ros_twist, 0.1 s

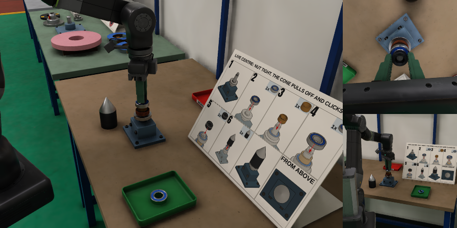R 444 -229 141, 0 0 -100, 82 58 0, 29. Base. Camera -135 -875 595, 63 58 -51, 68 -74 0

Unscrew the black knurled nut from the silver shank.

twist: {linear: {x: -0.001, y: 0.004, z: 0.001}, angular: {x: 0.00, y: 0.00, z: -0.03}}
gripper: {position: 0.000}
cmd_vel: {linear: {x: 0.000, y: 0.000}, angular: {z: 0.00}}
